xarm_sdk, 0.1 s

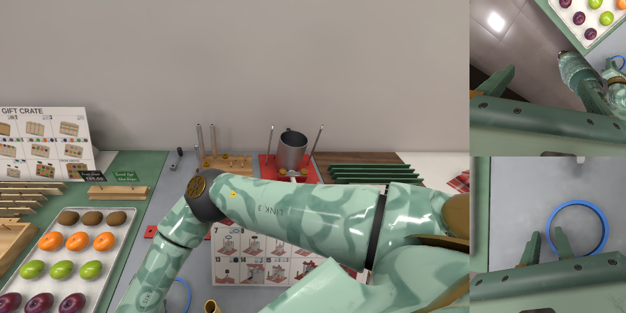R 298 101 17, 45 -12 -89, -27 -96 0, 26. L 301 443 342, 1 0 -100, 0 -100 0, 110. Base. Camera 116 -40 625, 63 -36 -69, -49 -87 0
right.set_servo_cartesian([297.6, 101.1, 17.0, 180.0, -27.7, -15.4])
right.set_gripper_position(200)
left.set_servo_cartesian([300.7, 442.9, 342.3, 179.8, -0.3, 0.0])
left.set_gripper_position(850)
base.move(0.0, 0.0, 0.0)

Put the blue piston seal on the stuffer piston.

right.set_servo_cartesian([297.8, 101.1, 17.4, 180.1, -27.7, -15.4])
right.set_gripper_position(0)
